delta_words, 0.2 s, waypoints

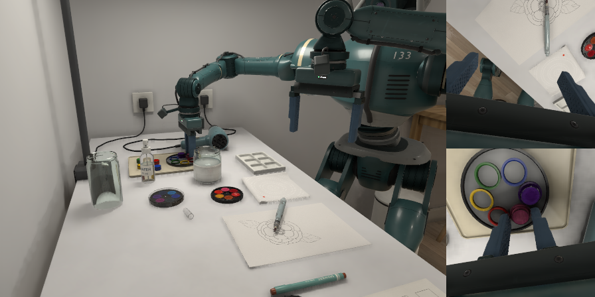R -108 350 1008, 0 100 0, -38 0 93, 29. L 197 171 622, 0 100 0, -79 0 62, 110. Base. Camera 379, 0 32 95, 100 0 0

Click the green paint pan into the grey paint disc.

R left 6 up 11 near 2 L right 0 B500500500
